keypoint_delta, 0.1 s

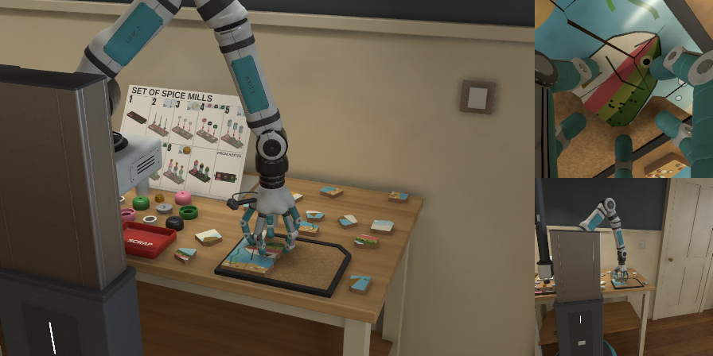R 8 746 1347, 0 100 0, 50 0 87, 69, tips 0 -46 146, 46 -15 146, 23 32 146, -25 34 146, -43 -14 146. Base. Camera 781, 0 40 92, 100 1 0

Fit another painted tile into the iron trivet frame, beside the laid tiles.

R500500500498501496503500504t500502500i502499500m502503500r499501500l502501500 B500500500
